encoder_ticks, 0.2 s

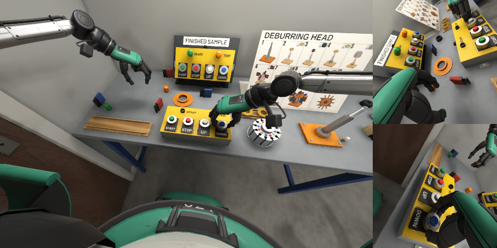R joints 116 53 -124 119 110 -35 -30, 402 -76 75, 1 -1 -100, 16 99 -1, 30, tips 14 24 124, 24 70 125, 6 69 125, -10 41 58, -22 41 52. L joints 115 61 -117 84 132 -59 -60, 538 282 133, -1 1 -100, -37 93 1, 46, tips 15 -16 124, 24 -77 126, 6 -77 126, -10 -40 66, -21 -39 60. Torso joints 259. Base. Head 9 49. Camera 122 11 460, 56 10 -82, 15 -99 -2
3367,2648,640,3404,3305,1652,1702,30,14,24,124,24,70,125,6,69,125,-10,41,58,-22,41,52,3360,2747,711,3004,3549,1377,1362,46,15,-16,124,24,-77,126,6,-77,126,-10,-40,66,-21,-39,60,259,0,0,2048,2145,2608

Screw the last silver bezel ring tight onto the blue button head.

3427,2647,564,3475,3041,1725,2108,15,17,42,119,23,60,123,6,61,123,-10,41,57,-21,41,51,3354,2745,710,3000,3551,1381,1358,46,16,-16,124,24,-78,126,6,-77,126,-10,-40,66,-21,-39,59,262,0,0,2048,2145,2607
